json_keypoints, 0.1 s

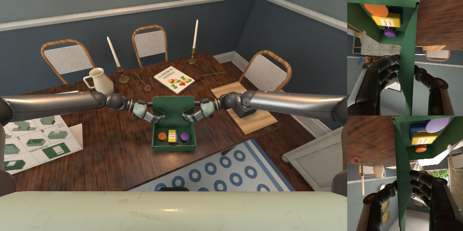R 540 -66 933, -1 91 -42, -100 -1 0, 20, tips 0 -18 143, 23 18 146, 0 20 146, -23 24 146. L 534 65 931, -1 -91 -42, 100 0 -1, 23, tips 0 21 143, 23 -19 146, 0 -20 146, -23 -26 146. Base. Head 0 55. Camera 128 0 1498, 57 0 -82, 0 -100 0
{"right": {"points": [541.0, -175.2, 983.6, 560.0, -66.0, 933.3, 520.1, -66.4, 933.2], "thumb": [0.0, -18.1, 143.0], "index": [23.0, 18.3, 145.6], "middle": [0.0, 19.5, 145.9], "ring": [-23.0, 23.6, 146.1]}, "left": {"points": [535.0, 174.1, 981.4, 555.7, 65.0, 931.0, 512.8, 65.2, 931.2], "thumb": [0.0, 20.7, 143.5], "index": [23.0, -19.3, 145.9], "middle": [0.0, -19.9, 145.8], "ring": [-23.0, -25.7, 145.9]}, "base": [0.0, 0.0, 0.000], "head": [0.001, 0.960]}

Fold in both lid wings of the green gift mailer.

{"right": {"points": [541.0, -174.5, 983.9, 554.6, -65.4, 933.6, 525.8, -65.7, 933.6], "thumb": [0.0, -12.1, 141.0], "index": [23.0, 15.0, 144.7], "middle": [0.0, 13.5, 143.9], "ring": [-23.0, 19.5, 145.1]}, "left": {"points": [534.0, 172.1, 981.8, 545.4, 63.1, 931.4, 521.3, 63.2, 931.6], "thumb": [0.0, 13.7, 141.5], "index": [23.0, -15.3, 144.9], "middle": [0.0, -12.9, 143.8], "ring": [-23.0, -21.7, 144.9]}, "head": [0.002, 0.959]}
